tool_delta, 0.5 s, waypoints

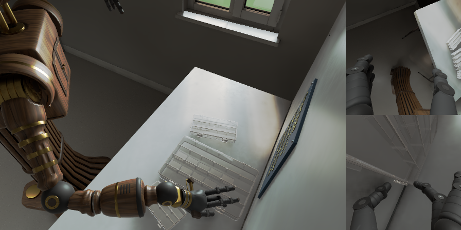R 165 896 332, 80 60 1, 59 -79 19, 49, tips 0 -37 145, 23 103 129, 0 30 147, -23 103 129. L -289 560 1240, 33 94 -9, 44 -24 -86, 126, tips 0 76 145, 23 -74 147, 0 -74 147, -23 -74 147. Camera 945, 0 75 67, 100 0 0

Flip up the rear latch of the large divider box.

R500492507500500500493t500506500i500500500m500499500r500500500 L500500500
